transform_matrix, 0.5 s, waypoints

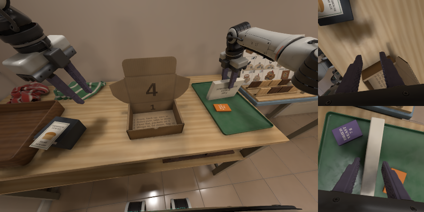R 647 -422 111, 6 -30 -95, -98 -18 0, 49. L 451 248 216, 15 -7 -99, 95 -25 16, 40. Base. Head -3 46. Camera 150 -4 459, 69 -4 -72, -5 -100 0
right matrix: 0.167 -0.984 0.056 0.647 -0.936 -0.176 -0.305 -0.422 0.310 -0.001 -0.951 0.111; gripper: 0.049
left matrix: 0.259 0.954 0.148 0.451 0.965 -0.251 -0.074 0.248 -0.034 0.162 -0.986 0.216; gripper: 0.040
base: 0.000 0.000 0.000
head: -0.051 0.804

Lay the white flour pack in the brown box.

right matrix: 0.167 -0.984 0.056 0.647 -0.936 -0.176 -0.304 -0.422 0.309 -0.001 -0.951 0.111; gripper: 0.041
